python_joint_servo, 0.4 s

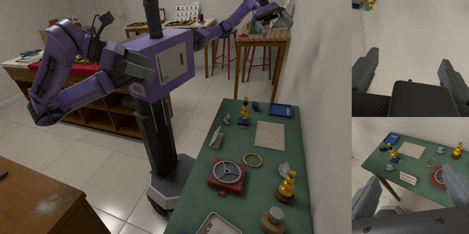R joints 122 117 109 137 113 90 -44, 309 -282 390, 54 67 -51, 78 -62 1, 94. L joints 151 96 62 128 88 65 -31, 474 271 376, 72 -53 -44, 66 71 23, 94. Torso joints 774. Base. Camera 726 -600 578, -59 56 -58, 75 65 -13
right.servo_j([2.129, 2.035, 1.907, 2.395, 1.965, 1.565, -0.760])
right.gripper.move(0.094)
left.servo_j([2.638, 1.680, 1.088, 2.239, 1.531, 1.138, -0.538])
left.gripper.move(0.094)
torso.move(0.774)
base.move(0.000, 0.000, 0.000)

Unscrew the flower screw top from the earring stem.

right.servo_j([2.130, 2.040, 1.907, 2.394, 1.966, 1.569, -0.766])
left.servo_j([2.638, 1.675, 1.086, 2.239, 1.530, 1.134, -0.533])
base.move(0.001, 0.000, 0.096)
